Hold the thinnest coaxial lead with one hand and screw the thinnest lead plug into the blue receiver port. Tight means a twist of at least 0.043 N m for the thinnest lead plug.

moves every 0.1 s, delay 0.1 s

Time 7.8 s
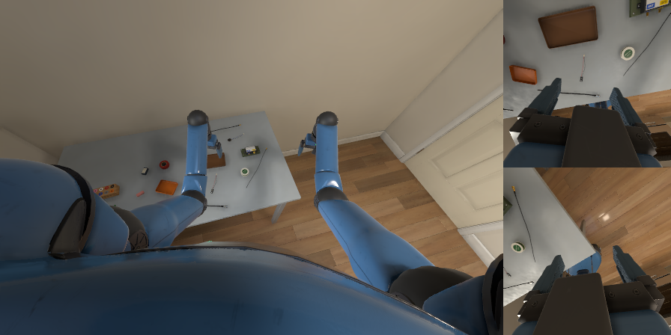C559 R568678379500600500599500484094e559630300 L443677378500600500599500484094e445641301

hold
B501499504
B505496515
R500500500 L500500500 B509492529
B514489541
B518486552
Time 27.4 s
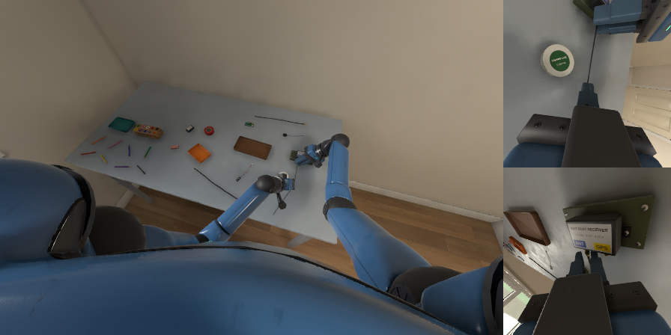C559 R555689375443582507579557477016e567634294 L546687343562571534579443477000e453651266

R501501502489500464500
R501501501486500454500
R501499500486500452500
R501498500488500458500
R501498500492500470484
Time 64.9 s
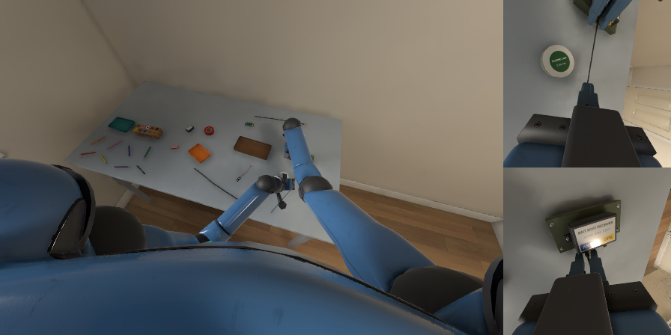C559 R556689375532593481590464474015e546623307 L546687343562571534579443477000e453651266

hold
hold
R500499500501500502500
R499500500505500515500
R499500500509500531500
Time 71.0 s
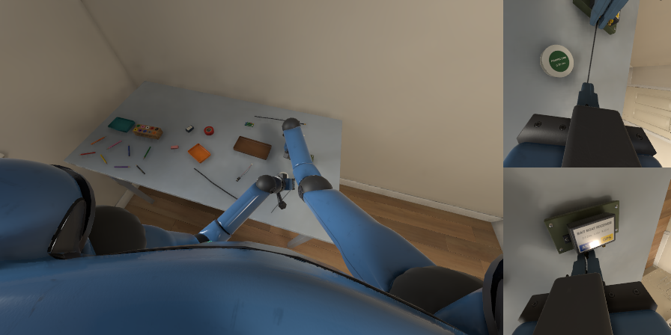C559 R556689375529594483591467474008e546623307 L546687343562571534579443477000e453651266

R498501500513500543500
R498501500514500548500
R498500500513500543500
R499500500510500533510
R499500500505500518507
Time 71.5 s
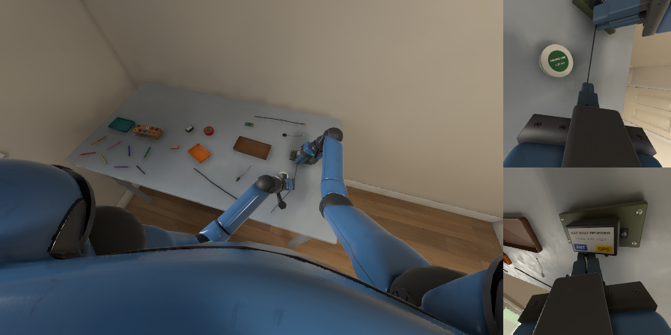C559 R555689376447585506582552477008e566632295 L545687343562571534579443477000e452651267

hold
hold
R500500500500500497500
R500500500496500484500
R501500499491500469500
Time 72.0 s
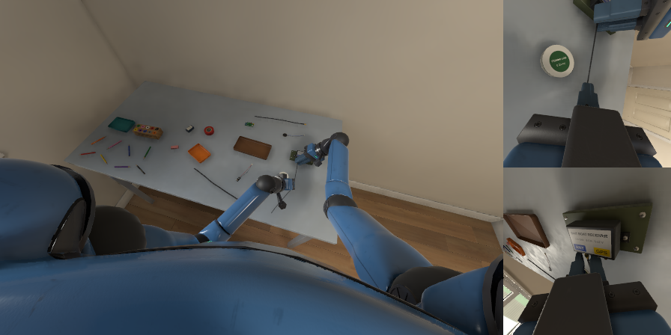C559 R556690376447585506582552477015e567632295 L546687343562571534579443477000e453651266

R501500499487500457500
R501500500485501452500
R500498500487501456500
R501497500490500464485
R501498500494499479500
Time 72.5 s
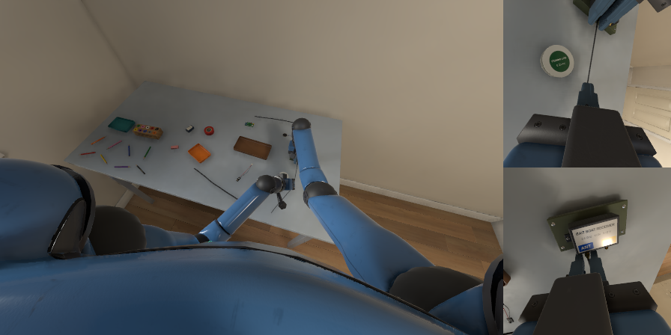C559 R556690375521596484593475473015e550627304 L546687343562571534579443477000e453651266

hold
R501499499500500499500
hold
hold
R499500499500500502500
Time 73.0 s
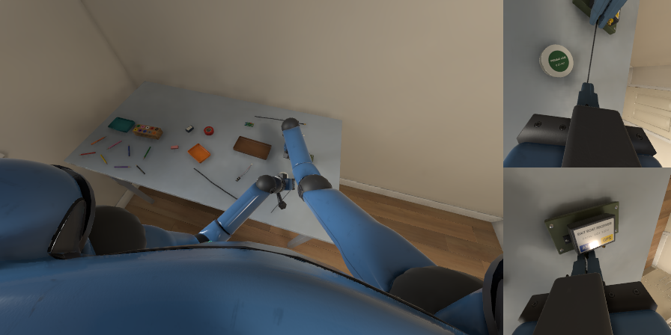C559 R556689376533593482589463474008e545622308 L546687343562571534579443477000e452651266

R499500499504500516500
R498501499509500531500
R498501499513500542500
R498501499514500548500 L500499499
R498500499513500543500
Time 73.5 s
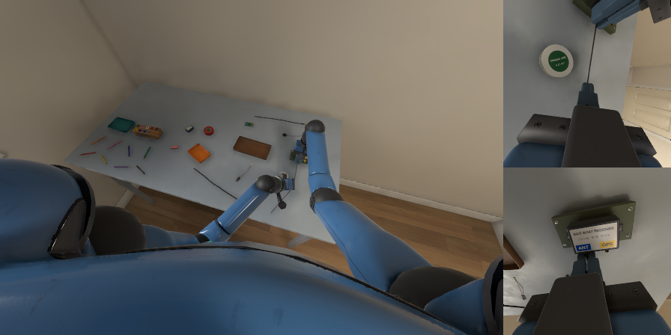C559 R555689376472596499593527474008e560632298 L545687343562571534579443477000e452651267

R498500499510500533510
R499500499505500518507
R499500499
R499500499500500500500
hold
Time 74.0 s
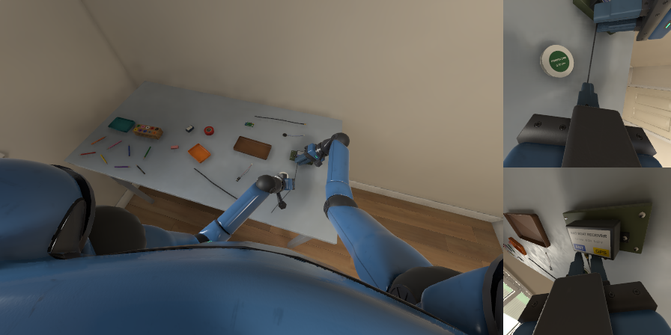C559 R555689376443582507579557478018e567633295 L546687343562571534579443477000e453651266

hold
hold
hold
hold
hold
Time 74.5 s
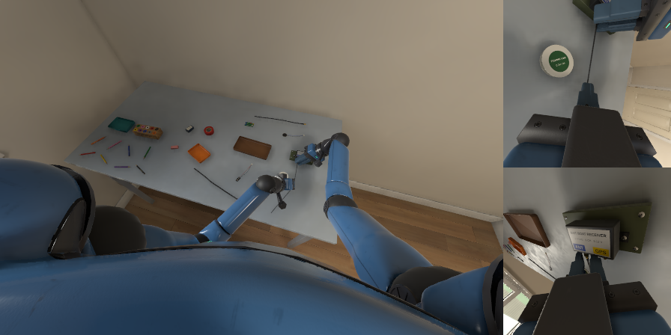C559 R555689376444582507579556478015e567633295 L546687343562571534579443477000e453651266

hold
hold
hold
hold
hold
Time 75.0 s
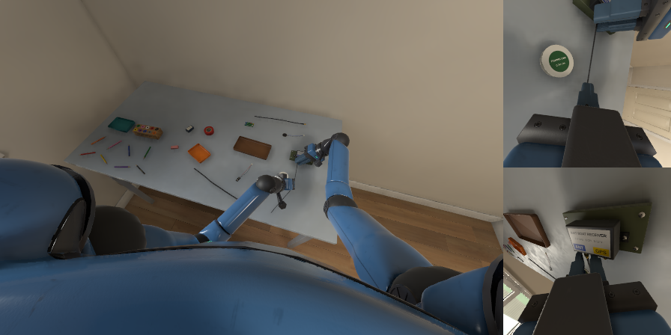C559 R555689376444582507579556478015e567633295 L546687343562571534579443477000e453651266

hold
hold
R500500500495500485500
R501500499490500468500
R500500500487500456500
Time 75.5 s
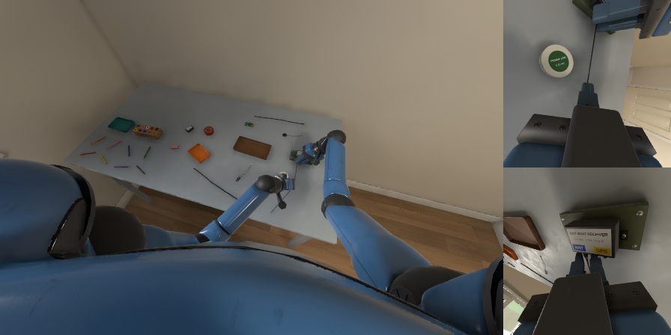C559 R555690376457590503587542475015e565632295 L545687343562571534579443477000e452651266

R500500500485500451500
R501498500487500455500
R501498499490500464485
R501498499495500480500
R501498500498500493500
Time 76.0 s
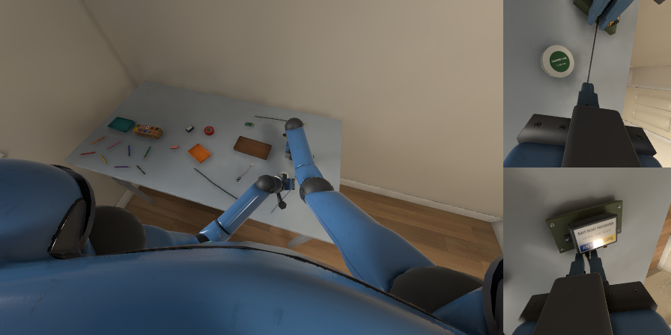C559 R556690375530594482590466474015e547624306 L546687343562571534579443477000e453651266

R501499499
hold
hold
R499499500501500503500
R499500500505500516500
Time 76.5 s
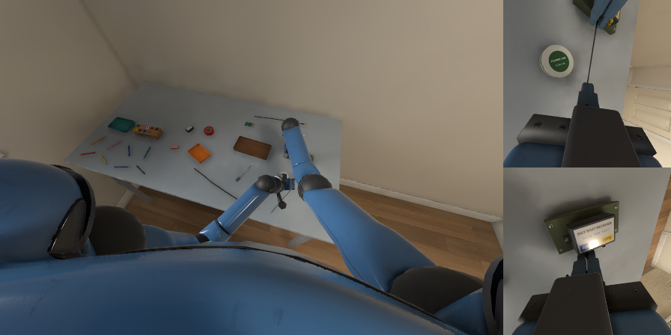C559 R556689375533593481589463474008e545622308 L546687343562571534579443477000e453651266

R499500500509500531500
R498501500513500542500
R498500500515500547500
R498500500513500542500
R499499500510500533510
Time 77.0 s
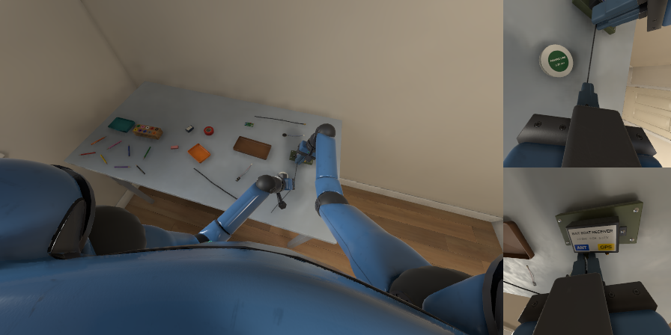C559 R555689376464593501590535474008e560632297 L545687343562571534579443477000e452651267

R499499500505500518508
hold
R499500500500501500500
hold
R500499499500500500500
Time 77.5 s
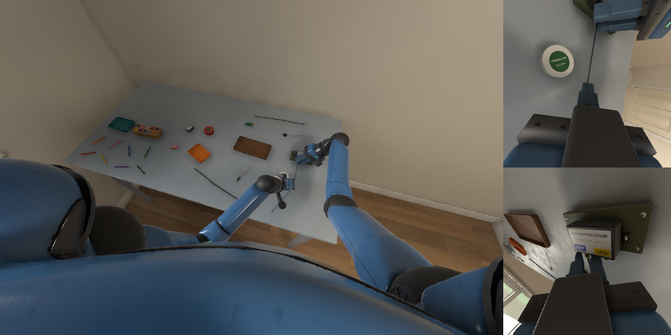C559 R555689376444582507579556477016e567632295 L546687343562571534579443477000e453651266

R501499499499500498500
R501500500495500484500
R500501500491500469500
R500501499488500458500
R501500499485500452500
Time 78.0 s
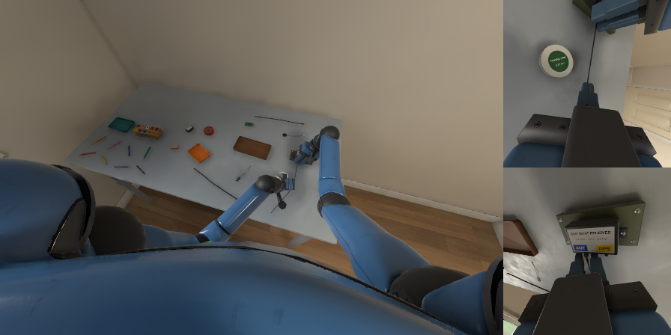C559 R555690376472596499593527473016e562632296 L545687343562571534579443477000e452651266

R501498500486500455500
R501497500490500464484
R501498500495499479500
hold
hold
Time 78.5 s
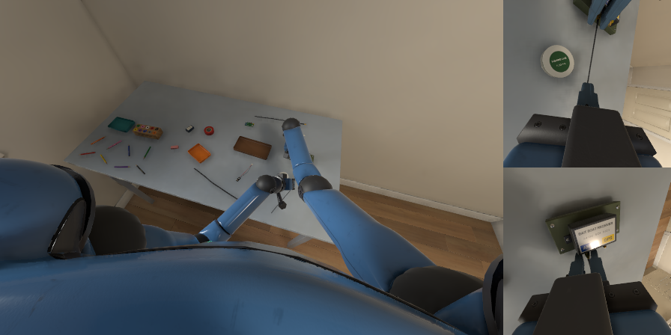C559 R556690376533593482589463474016e546623307 L546687343562571534579443477000e453651266

R500499499
hold
R499499499500500502500
R499500499504500515500
R498500499509500531500
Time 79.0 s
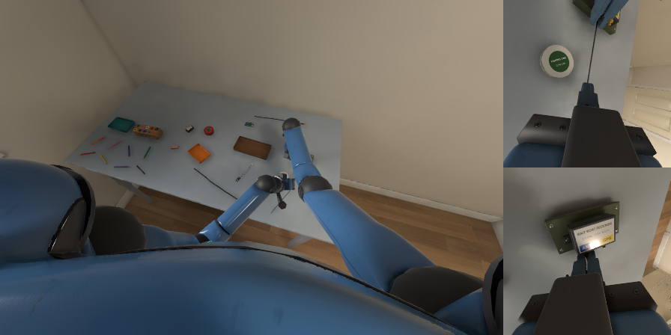C559 R556689375529594483591467474008e545623307 L546687343562571534579443477000e453651266

R498501499513500543500
R498500499514500548500
R498500500512500542500
R498499499509500533510
R499499499506501519507
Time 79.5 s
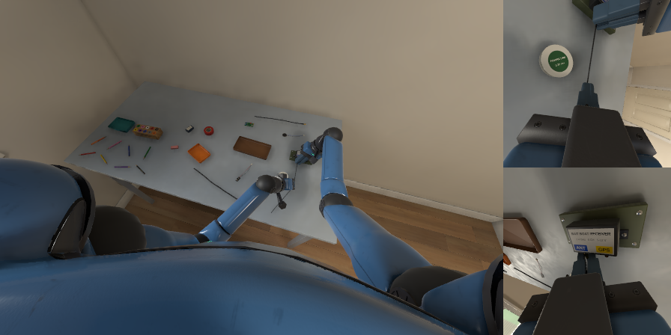C559 R555689376452588504585547476008e563632296 L545687343562571534579443477000e452651267

hold
hold
hold
R500500500
R500500500499500497500
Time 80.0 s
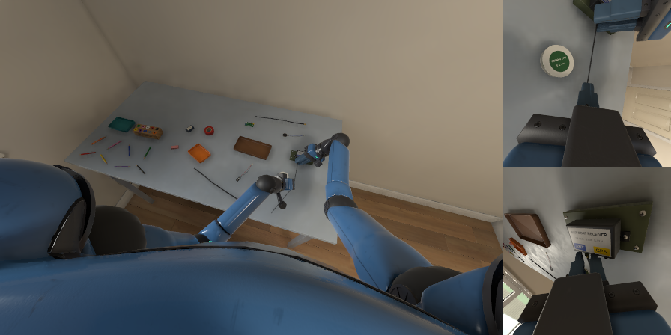C559 R555689376443582508579557477015e567633295 L546687343562571534579443477000e453651267

R501500500495500484500
R501501500491500470500
R500500500487500458500
R500499499485500451500
R501498500487500455500
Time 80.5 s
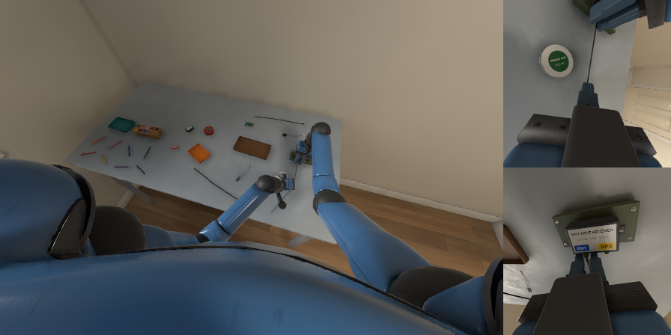C559 R556690376490599493596508472015e558631299 L546687343562571534579443477000e453651267

R501498500490500464485
R501498499494500480500
R501498499498499493500
R501499499
hold
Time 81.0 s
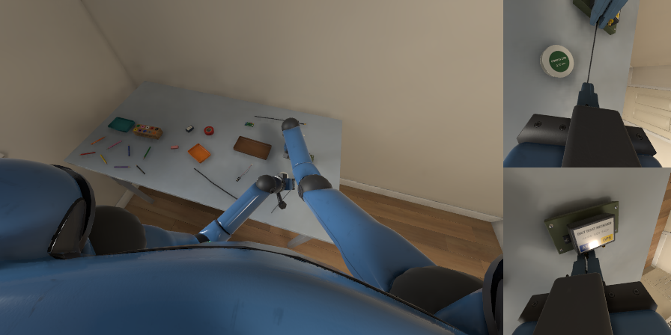C559 R556689376533592482589463474008e545622308 L546687343562571534579443477000e453651266

hold
R499500500501500503500
R499500500504500516500
R499501500509500531500
R498501500513500542500
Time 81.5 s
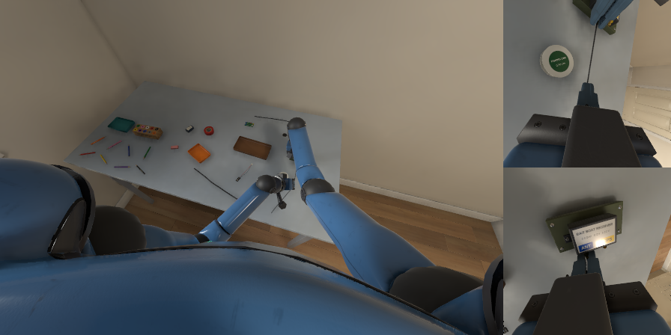C559 R556689376517598486594480473008e548625305 L546687343562571534579443477000e453651266

R498501500514500547500
R498500500513500543500
R499500500510500534510
R499500500505500518507
R499500500501501505500
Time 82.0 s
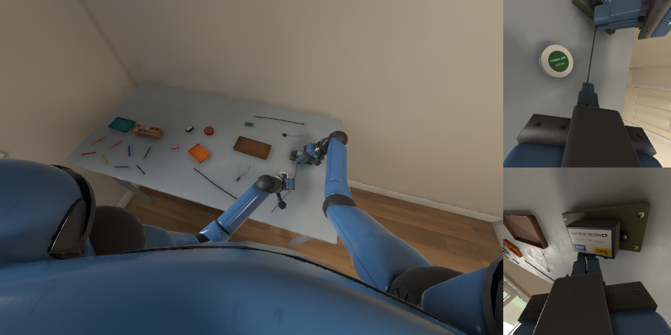C559 R555689376444583507580556478008e566632295 L546687343562571534579443477000e452651267

hold
hold
hold
hold
hold
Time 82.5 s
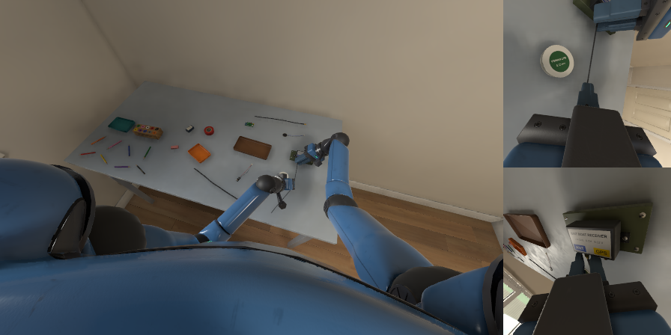C559 R555689376444582507579556477015e567632295 L546687343562571534579443477000e453651266

hold
hold
hold
hold
hold
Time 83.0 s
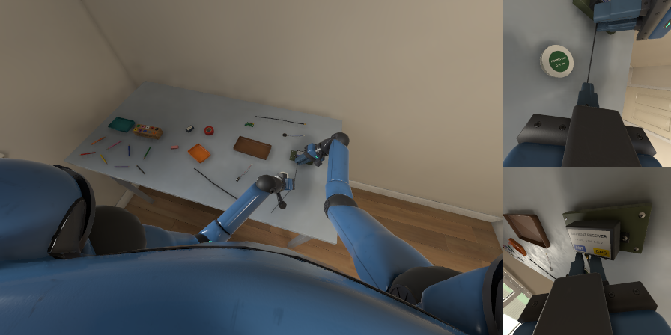C559 R555689376444582507579556477015e567632295 L546687343562571534579443477000e453651266

hold
hold
hold
R500500499496500485500
R501500498491500468500
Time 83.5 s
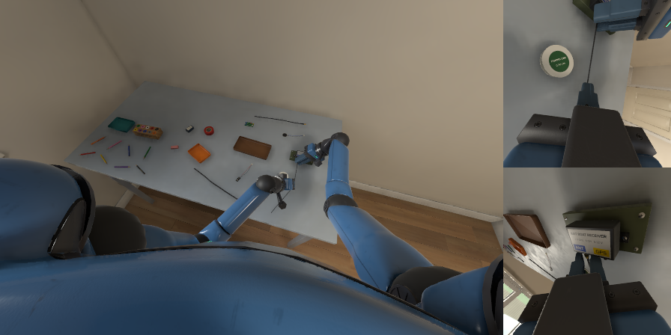C559 R556690376446584506581554476015e567632295 L546687343562571534579443477000e453651266

R501500499487500456500
R501499500485500451500
R500498500487500456500
R501498500490500464485
R501498500494500479500
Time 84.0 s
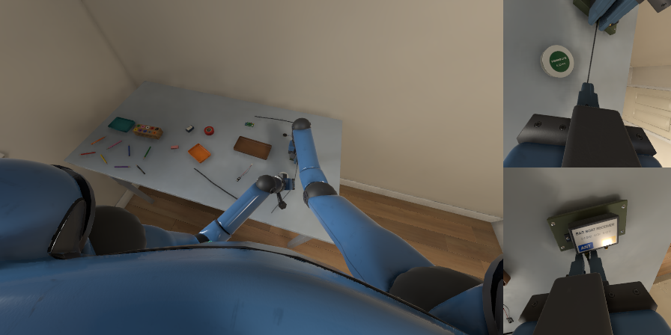C559 R556690375521596484593475473015e550627304 L546687343562571534579443477000e453651266

hold
hold
hold
hold
R500500499501500502500
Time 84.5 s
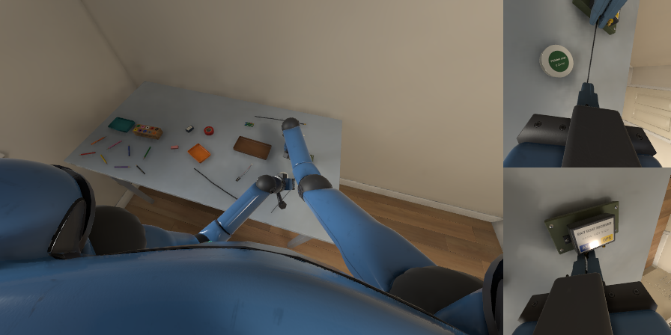C559 R556689376533593482589463474008e545622308 L546687343562571534579443477000e453651266

R499500499505500515500
R499501499509500531500
R498501499512499543500
R498501499514500547500
R498500499513500542500
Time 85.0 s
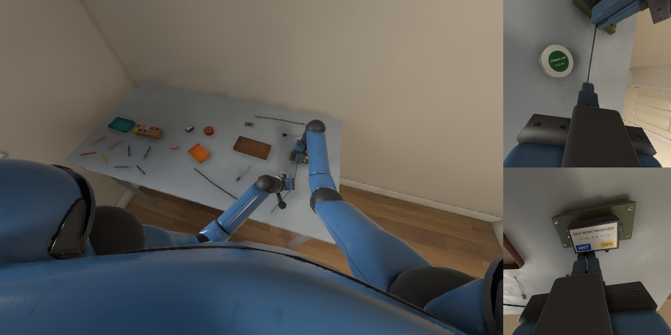C559 R555689376472596499593527473008e560632297 L545687343562571534579443477000e452651267

R499500499510500533500
R499500499505500519500
R499500499
hold
hold
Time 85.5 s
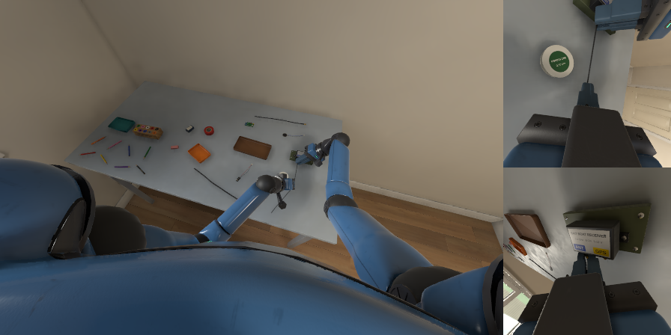C559 R556689376444582507579556477008e567632295 L546687343562571534579443477000e453651266

hold
hold
hold
R499500499500500500510
R499500499500500500508
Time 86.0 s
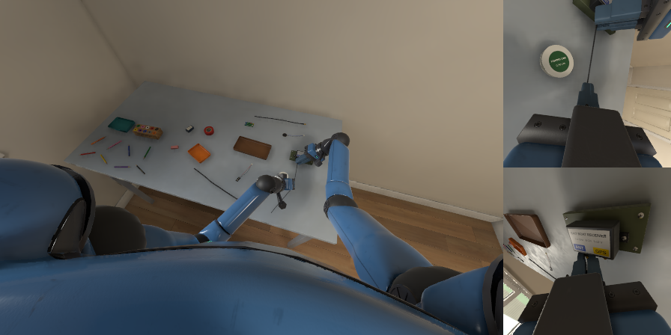C559 R555689376444582507579556477007e567632295 L546687343562571534579443477000e453651266

hold
hold
hold
hold
R500499500500500499500
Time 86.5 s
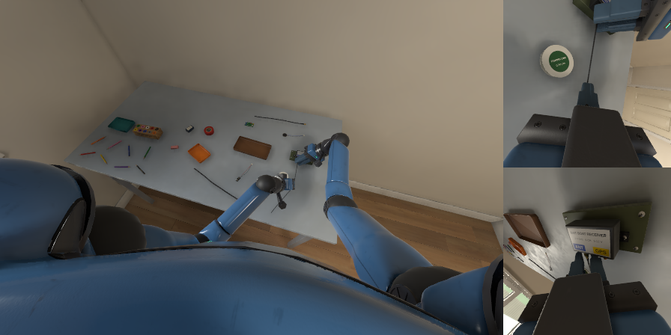C559 R555689376444582507579556477015e567633295 L546687343562571534579443477000e453651266

R501499500496500488500
R501500499491500472500
R500501500488500459500
R500500500486500452500
R501498500486500454500
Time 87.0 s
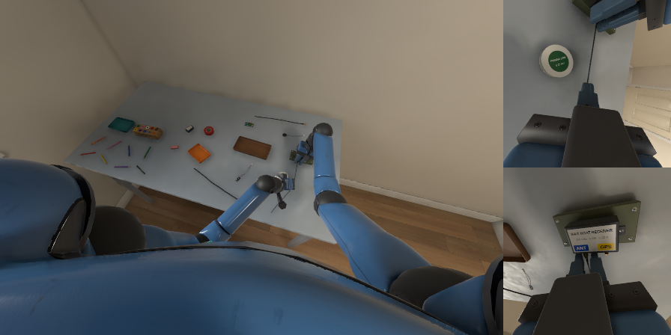C559 R556690376487599495595511472015e559631298 L546687343562571534579443477000e453651266

R501497500489500462484
R501498499494500476500
hold
R501499499499500498500
hold
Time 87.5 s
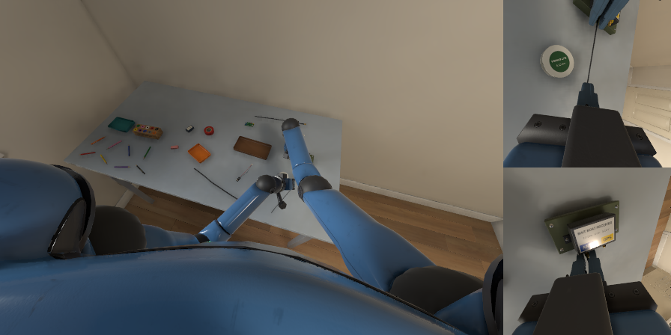C559 R556689375533593482589463474008e545623307 L546687343562571534579443477000e453651266

hold
R500499500501500501500
R499500500504500513500
R499500500508500528500
R499501500512500541500
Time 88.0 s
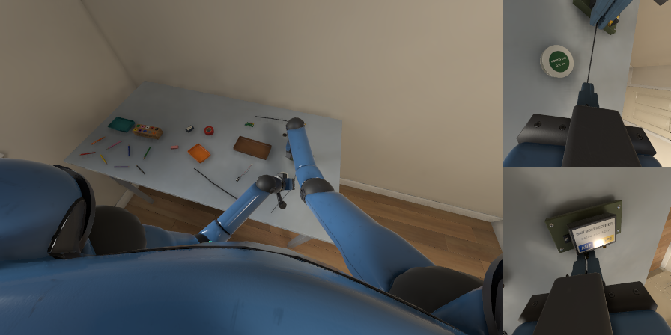C559 R556689375519597485593477473008e547625306 L546687343562571534579443477000e453651266

R498500500514500547500
R499499500514500544500
R499499500511500536500
R499499500506500521500
R500499500502501507500
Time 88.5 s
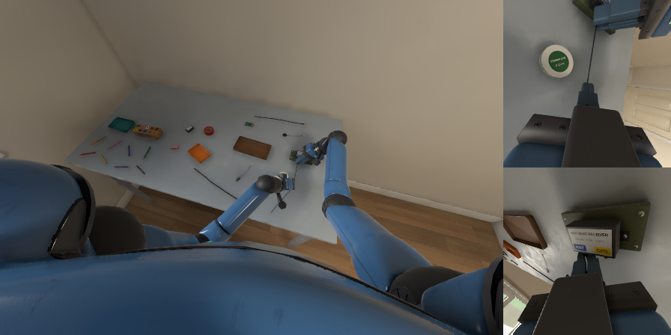C559 R555689376445583506581555477008e565632295 L546687343562571534579443477000e452651266

hold
hold
hold
hold
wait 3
R500499500500500500510
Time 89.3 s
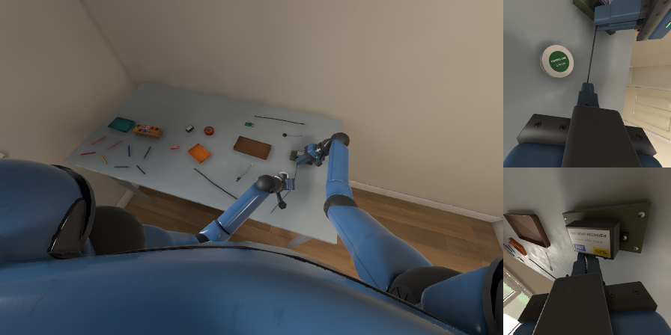C559 R555689376444582507579556477008e567632295 L546687343562571534579443477000e453651266

R500499500500500500508
hold
hold
R500499499
hold
R500500499499500494500
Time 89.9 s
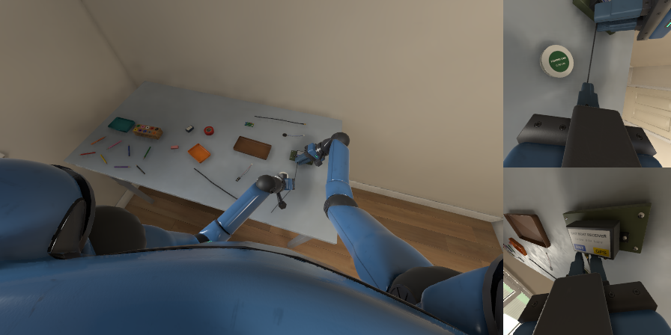C559 R555689376444582507579556477016e567632295 L546687343562571534579443477000e453651266

R500500499494500480500
R500501499489500466500
R501500500487500455500
R501499500486500452500
R501498500487500457500
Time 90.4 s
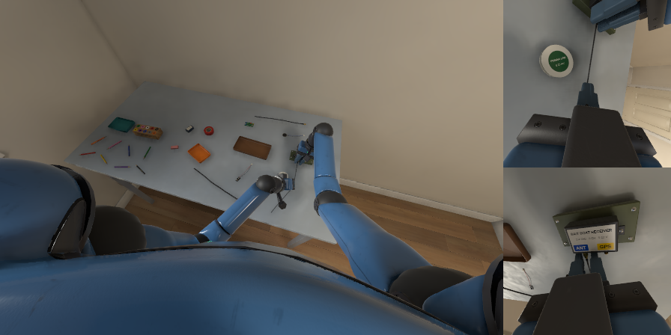C559 R556690376487599495595511472016e557631299 L546687343562571534579443477000e453651266

R501498499491500468484
R501498499496499484500
hold
hold
hold
